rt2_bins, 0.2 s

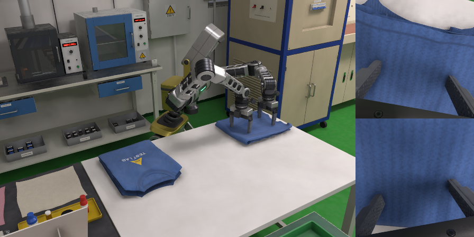R 365 -93 32, 0 0 -100, 95 -30 0, 100. L 469 58 33, 0 0 -100, 82 -57 0, 100. Base. Camera 779 -1644 854, -41 80 -43, 90 44 -3

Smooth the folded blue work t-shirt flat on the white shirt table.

0 128 128 124 128 128 128 22 128 128 127 128 128 128 22 128 128 128
